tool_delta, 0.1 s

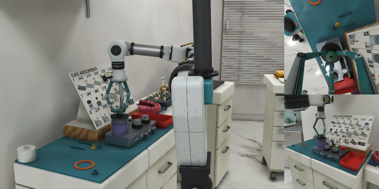R -109 501 1692, 1 100 0, -25 0 97, 33, tips 0 -25 199, 19 12 199, -18 10 199. Base. Camera 665, 0 24 97, 100 1 0

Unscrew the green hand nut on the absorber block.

R503500500500501434485t500507498i492492497m513497496 B500500500
